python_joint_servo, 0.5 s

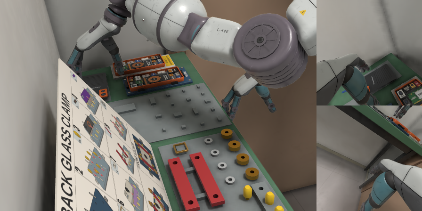R joints -16 13 -15 121 -6 -62 20, 351 -147 677, -9 -2 -100, 100 3 -9, 119, tips 21 -14 152, 30 130 154, 6 130 154. L joints 62 7 -59 75 13 -83 64, 809 -88 910, 1 0 -100, -98 -20 -1, 106, tips 22 4 154, 29 -121 156, 6 -125 154. Torso joints 553. Base. Camera 585 902 1407, 6 -84 -54, -99 1 -11
right.servo_j([-0.281, 0.227, -0.258, 2.108, -0.111, -1.080, 0.341])
right.gripper.move(0.119)
right.move_thumb(0.021, -0.014, 0.152)
right.move_index(0.030, 0.130, 0.154)
right.move_middle(0.006, 0.130, 0.154)
left.servo_j([1.083, 0.130, -1.025, 1.309, 0.220, -1.441, 1.111])
left.gripper.move(0.106)
left.move_thumb(0.022, 0.004, 0.154)
left.move_index(0.029, -0.121, 0.156)
left.move_middle(0.006, -0.125, 0.154)
torso.move(0.553)
base.move(0.000, 0.000, 0.000)

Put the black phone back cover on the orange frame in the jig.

right.move_middle(0.006, 0.130, 0.155)
left.servo_j([1.116, 0.098, -1.039, 1.211, 0.224, -1.377, 1.103])
left.gripper.move(0.086)
left.move_thumb(0.022, -0.005, 0.153)
left.move_index(0.029, -0.113, 0.154)
left.move_middle(0.006, -0.113, 0.154)
